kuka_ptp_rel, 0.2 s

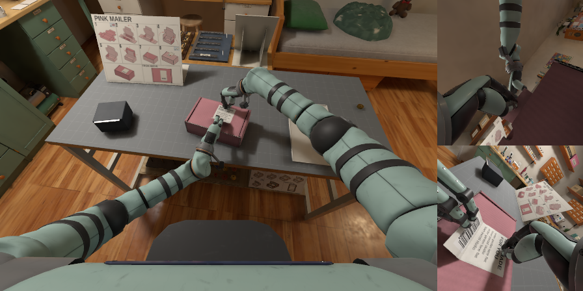R joints 63 18 -47 45 90 -57 -17, 621 -33 93, 4 6 -100, 57 82 7, 0, tips 12 35 104, 18 42 105, 3 43 105. L joints 26 13 -53 73 -94 -50 135, 534 -3 100, 92 -22 -33, -27 25 -93, 0, tips 13 -39 102, 18 -45 105, 3 -45 106. Torso joints 347. Base. Head 0 55. Camera 84 0 624, 54 0 -84, 0 -100 0

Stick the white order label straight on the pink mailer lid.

R: PTP_REL {A1 -0.09, A2 -1.00, A3 0.35, A4 -2.16, A5 0.22, A6 0.80, A7 -2.07}
